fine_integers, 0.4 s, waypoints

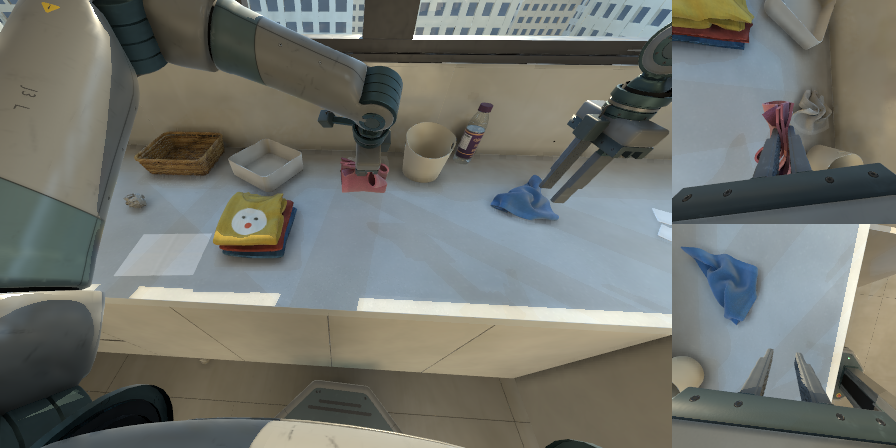R 578 -441 203, 0 0 -100, -100 0 0, 40. L 657 -10 179, 54 3 -84, 84 5 54, 14. Base. Head 6 48. Camera 137 6 526, 67 7 -74, 10 -99 0
57821,-44109,20294,22244,-22177,-73,3978,65738,-1037,17928,18432,19566,5786,1401,0,0,0,1002,8291

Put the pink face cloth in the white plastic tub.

57757,-44113,20320,22327,-22108,61,3978,65732,-1027,17922,18423,19558,5794,1200,1908,560,-1,997,8291
